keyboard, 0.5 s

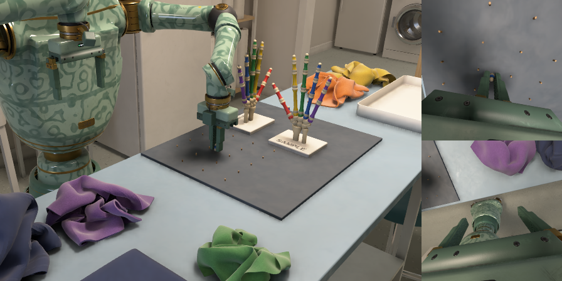R -300 351 1017, 0 100 0, -65 0 -76, 110. L 29 561 1152, 0 100 -1, 76 -1 -65, 11. Base. Camera 1391, 1 43 90, 100 -2 0

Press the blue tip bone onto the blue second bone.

L> d15 r83 w33 i1 l1 x11
